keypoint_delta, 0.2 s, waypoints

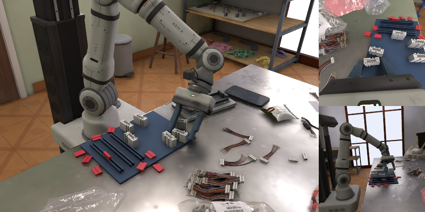R 68 495 662, -37 72 -59, -84 0 54, 55. Camera 1271, 1 52 85, 100 -1 0

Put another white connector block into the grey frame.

R500493500
